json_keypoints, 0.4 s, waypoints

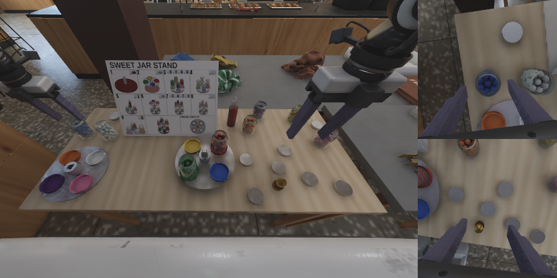R 382 -264 212, 0 1 -100, 1 -100 -1, 76. L 546 554 114, 11 0 -99, 0 -100 0, 76. Base. Head 0 53. Camera 144 0 499, 60 0 -80, 0 -100 0
{"right": {"points": [382.0, -264.6, 332.2, 381.9, -215.5, 212.6, 382.8, -311.6, 211.8]}, "left": {"points": [532.4, 553.7, 233.0, 546.4, 505.7, 113.8, 546.0, 602.0, 113.9]}, "base": [0.0, 0.0, 0.000], "head": [0.001, 0.921]}

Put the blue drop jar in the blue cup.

{"right": {"points": [385.0, -284.6, 308.7, 384.5, -236.8, 188.6, 385.4, -332.9, 188.8]}, "left": {"points": [532.7, 554.1, 233.0, 547.2, 506.3, 113.7, 546.7, 602.6, 114.0]}, "base": [-0.2, 0.0, 0.000]}
